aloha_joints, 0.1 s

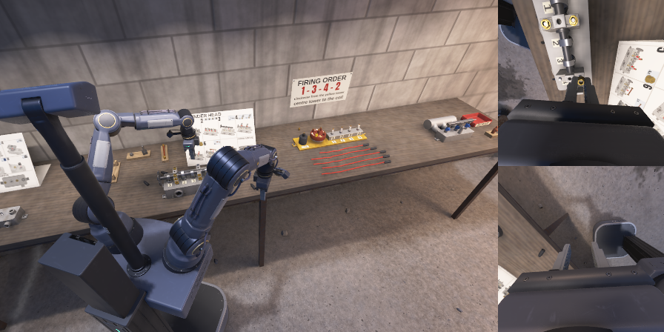R joints 29 11 9 105 -24 59 -100, 381 -388 185, 0 0 -100, -100 -1 0, 40. L joints -5 51 35 74 -45 79 157, 528 25 188, 0 1 -100, 95 32 0, 12. Torso joints 576. Base. Camera -348 -550 1037, 70 22 -68, 28 -96 -2
[-0.092, 0.892, 0.614, 1.290, -0.783, 1.376, 2.738, 0.11, 0.511, 0.186, 0.156, 1.835, -0.416, 1.034, -1.740, 0.36, 0.576, 0.000, 0.000, 0.000]

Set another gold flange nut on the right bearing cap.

[-0.113, 0.948, 0.591, 1.271, -0.796, 1.334, 2.757, 0.00, 0.511, 0.186, 0.156, 1.834, -0.415, 1.035, -1.741, 0.36, 0.576, 0.000, 0.000, 0.000]
